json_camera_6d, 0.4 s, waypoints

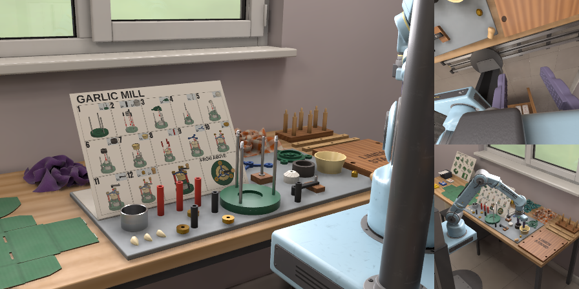R 498 -115 1265, 1 97 25, 88 -12 45, 52. Base. Camera 1252, 1 -96 -29
{"arm": {"position": [0.498, -0.115, 1.265], "rotation": [-0.470, -0.214, 0.856, 0.883, -0.122, 0.454], "gripper": 0.052}, "base": [0.000, 0.000, 0.000]}

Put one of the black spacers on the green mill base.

{"arm": {"position": [0.373, -0.041, 1.232], "rotation": [-0.251, -0.039, 0.967, 0.967, -0.060, 0.248], "gripper": 0.029}, "base": [0.000, 0.000, 0.000]}
